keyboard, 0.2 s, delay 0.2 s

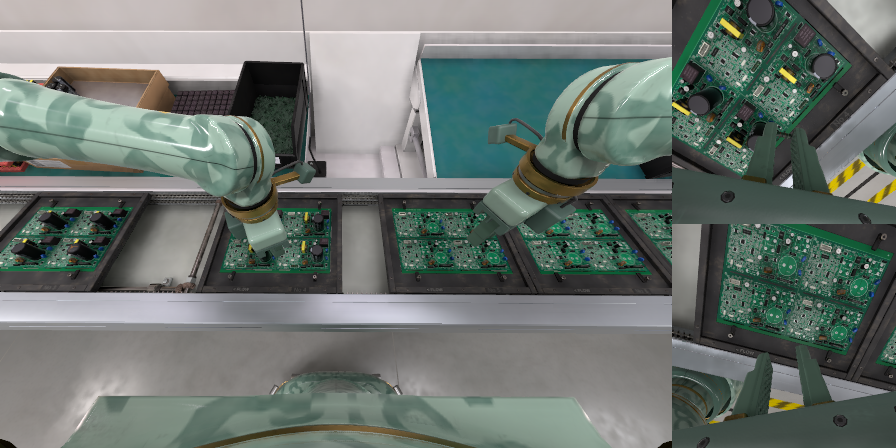R 246 322 188, -1 100 0, 88 0 47, 25. L -111 371 192, 1 100 0, 43 0 -90, 16. Base. Head 0 57. Camera 496, 0 84 54, 100 0 0

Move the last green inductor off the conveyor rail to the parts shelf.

L> a41 r3 w41 q11 x6
